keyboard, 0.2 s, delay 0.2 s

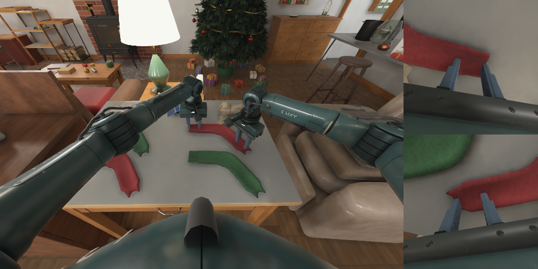R 168 456 410, 0 100 0, -57 0 82, 37. L -35 457 516, 0 99 13, -100 0 -1, 38. Base. Head 0 45. Camera 1243, 0 71 71, 100 0 0

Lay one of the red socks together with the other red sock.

R> f4 L> f4
